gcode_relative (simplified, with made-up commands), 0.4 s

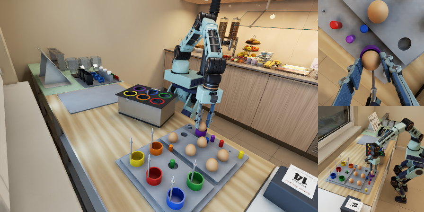R 387 495 75, 0 0 -100, 88 -48 0, 42. Base. Camera 1002 846 491, -60 -66 -45, -76 65 7

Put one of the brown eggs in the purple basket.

G91 G1 X-0.2 Y-0.1 Z-6.1 A0.0 B0.0 C0.0 S39.1
